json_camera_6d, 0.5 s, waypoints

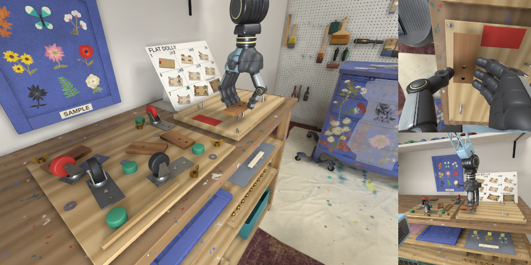R 150 -111 660, 4 87 49, -79 -27 55, 44, tips 0 -36 176, 30 32 177, 0 31 178, -30 30 178. Base. Camera 321, -4 -87 -48
{"arm": {"position": [0.150, -0.111, 0.660], "rotation": [-0.616, 0.406, -0.675, -0.787, -0.275, 0.553], "gripper": 0.044, "thumb": [0.000, -0.036, 0.176], "index": [0.030, 0.032, 0.177], "middle": [0.000, 0.031, 0.178], "ring": [-0.030, 0.030, 0.178]}, "base": [0.000, 0.000, 0.000]}

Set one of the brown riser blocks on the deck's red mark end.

{"arm": {"position": [0.150, -0.102, 0.666], "rotation": [-0.616, 0.411, -0.672, -0.786, -0.265, 0.559], "gripper": 0.029, "thumb": [0.000, -0.013, 0.169], "index": [0.030, 0.020, 0.175], "middle": [0.000, 0.018, 0.175], "ring": [-0.030, 0.018, 0.175]}, "base": [0.000, 0.000, 0.000]}
